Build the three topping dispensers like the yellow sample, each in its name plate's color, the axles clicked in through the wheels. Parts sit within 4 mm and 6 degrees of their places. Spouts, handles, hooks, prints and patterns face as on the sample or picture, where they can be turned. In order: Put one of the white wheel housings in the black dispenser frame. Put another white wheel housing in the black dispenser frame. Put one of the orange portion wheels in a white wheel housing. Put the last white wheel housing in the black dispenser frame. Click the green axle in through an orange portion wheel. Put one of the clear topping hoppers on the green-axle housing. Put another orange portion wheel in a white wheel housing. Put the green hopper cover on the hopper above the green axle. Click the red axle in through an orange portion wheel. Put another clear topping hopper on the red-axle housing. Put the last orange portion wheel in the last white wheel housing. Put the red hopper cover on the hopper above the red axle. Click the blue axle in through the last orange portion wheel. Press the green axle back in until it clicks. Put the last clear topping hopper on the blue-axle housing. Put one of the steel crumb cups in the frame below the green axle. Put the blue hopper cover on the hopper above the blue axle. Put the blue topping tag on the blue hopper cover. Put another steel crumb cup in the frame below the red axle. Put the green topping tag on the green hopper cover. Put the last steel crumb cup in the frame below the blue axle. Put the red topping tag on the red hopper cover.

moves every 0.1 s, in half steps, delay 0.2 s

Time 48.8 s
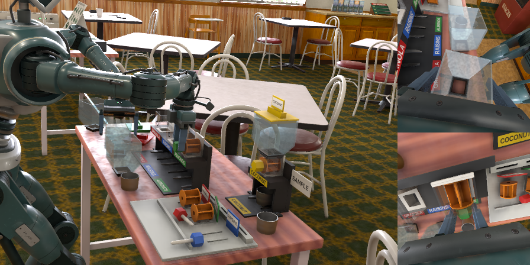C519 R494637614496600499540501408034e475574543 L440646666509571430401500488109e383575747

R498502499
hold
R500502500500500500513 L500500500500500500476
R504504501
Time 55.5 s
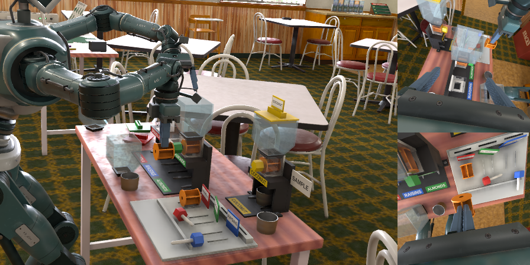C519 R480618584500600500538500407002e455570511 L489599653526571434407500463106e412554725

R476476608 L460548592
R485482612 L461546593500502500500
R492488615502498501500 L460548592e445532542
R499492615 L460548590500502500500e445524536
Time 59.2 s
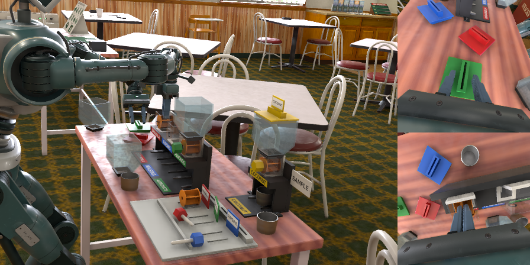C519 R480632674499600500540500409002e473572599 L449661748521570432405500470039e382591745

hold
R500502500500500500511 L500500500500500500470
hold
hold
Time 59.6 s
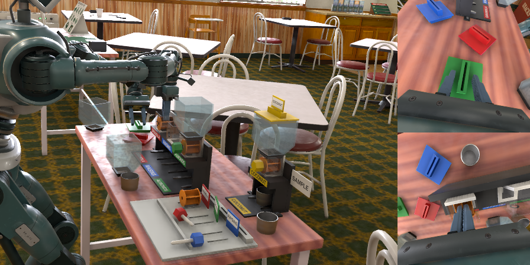C519 R479633674499600500540500409008e473572599 L449661748522570432405500470031e382591745

hold
hold
hold
R500496500 L500496500
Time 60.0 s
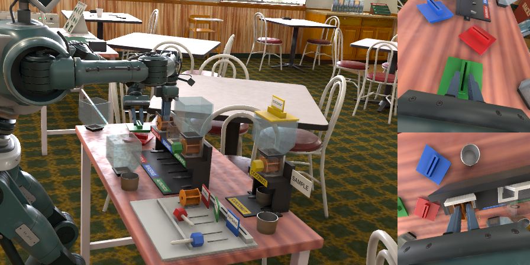C519 R479633674499600500540500409013e473572599 L449661748522570432405500470018e382591745

R500476500 L500476500
R499454498500502500500 L501452496
R496436480500506500500 L508428480
R492432456500512500500e514458454 L515414463e468446515
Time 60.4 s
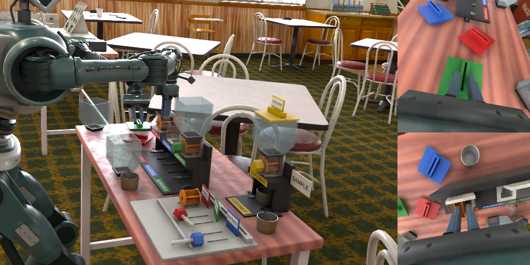C519 R479628674499600500540500408013e473570599 L449657748522571433405501470018e380588746

R489446426500522500500e522462427 L524404449500498500500
R483464403500528500500e524472407 L526404441
R481476392500532500500 L525406437
R482480388500534500500 L525406437498498499500
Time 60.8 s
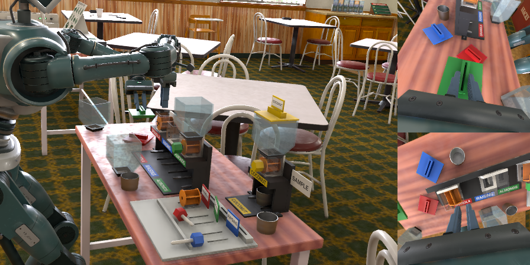C519 R476616657500600501524501403013e477563585 L454636736522571433405501469018e374578749

R486484387499534502500 L527406437
R492486387499534502500 L527408437
R499488387498536501500e489492386 L528406435500500500500
R503492386498536501500 L528408435
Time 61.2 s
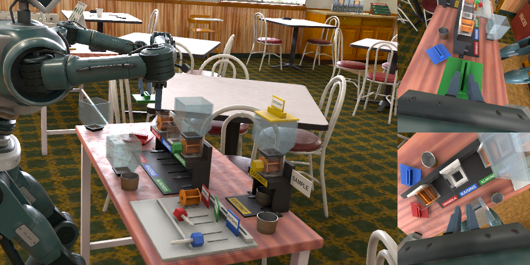C519 R474613637500600501503501400013e478561561 L459618725523571433405501468018e373571750

R508494385499538502500 L529408433500498500500e519456491
R512498385500538500500 L529414432
R516500386498538499500 L534424423
R521504389498538501500 L539440414498498499500
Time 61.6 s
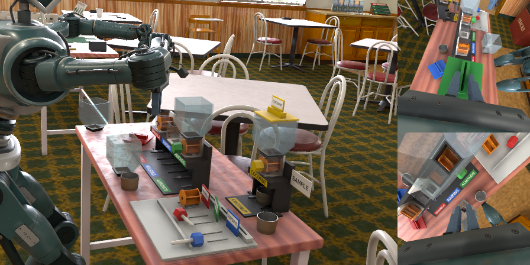C519 R475611613500600501476501403013e472562537 L464600711523571434406501467018e377562748

R526516393499538502500 L544454405
R530530394500538500500 L543464400500498500500
R532544401498536499500 L544474396500498500500e555470469
R536556409498534499500 L546482397e559470464
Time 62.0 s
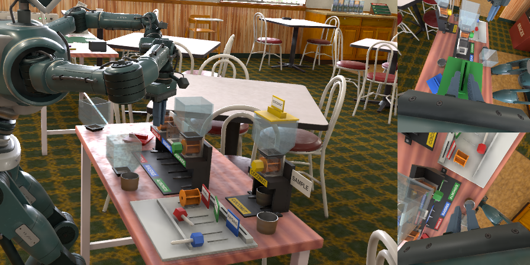C519 R481616588500600501447501415013e461567518 L474588688524571434406500466018e387557743

R540568418498532499500 L546488397498498499500e563474458
R541574427500528500500 L546490397498496499500
R542580431500526500500 L546494395
R543582434500526500500 L546496395501498498500
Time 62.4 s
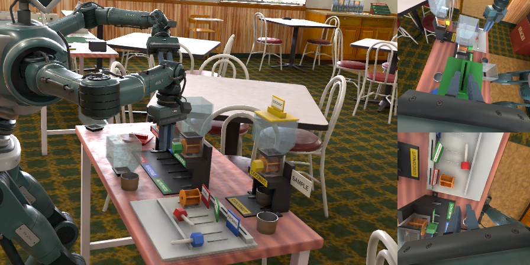C519 R489630571499600501430500429013e451572507 L483586666525571434407500464018e399551735

R542582437500526500500 L546500395500498500500
R539578441498524499500 L546500397500496500500
R532564451499520498500 L546500395e559486424
R523546465501514498500 L546498395
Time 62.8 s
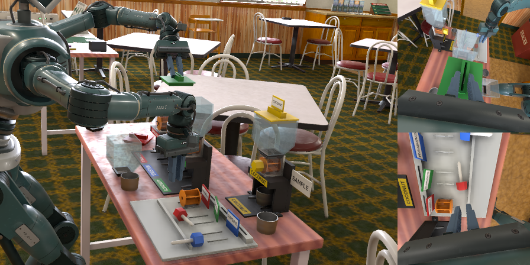C519 R498647558499600500418499443013e447576505 L493586644526571435407500463018e413549721

R512524483501508498500 L544498396499498498500
R504510495 L542500402
L534504423
R500498500 L524508447500498500500
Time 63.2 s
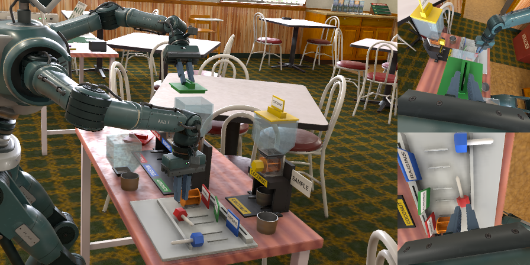C519 R500652555500600501415500447013e447576505 L502586623527571435407500462018e424548703

L513506472
hold
hold
hold
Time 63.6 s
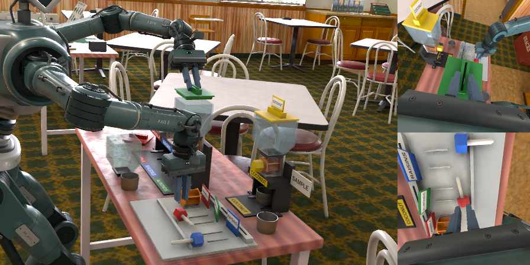C519 R500651555500600501415500447013e447576505 L504587617527571435408500461018e428549696

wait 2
R500508500500500500534 L501510502
R499514502 L503518503
R499518502 L502522501
R500518500 L500518500
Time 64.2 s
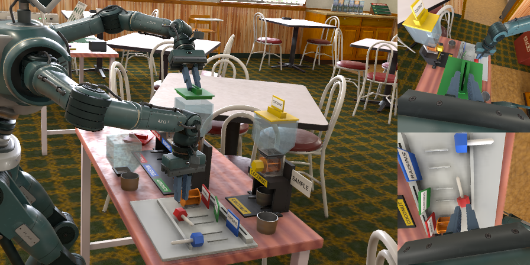C519 R500652555500600501415500447018e447577505 L504588618527571435408500461018e428550696

R500520500 L500516500
R500520500 L500516500
R499524502 L500512500
R499528502
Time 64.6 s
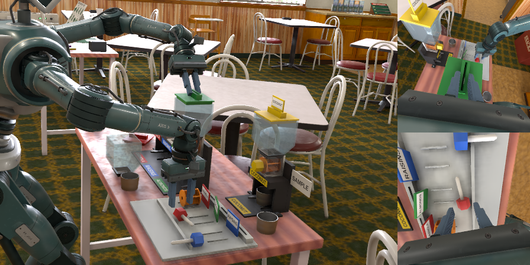C519 R500656555500600501415500447047e448578506 L504592618527571435408500461018e428552697

R502532501e512498508
R502530501e512500510
R502516501
R498506499
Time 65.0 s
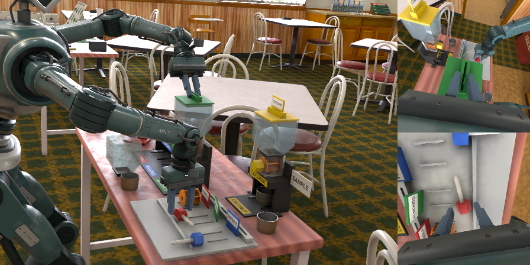C519 R500663555500600501415500447047e450578507 L504593618527571435408500461018e428552697

hold
hold
R500500500499500502463 L500500500500500500513
hold
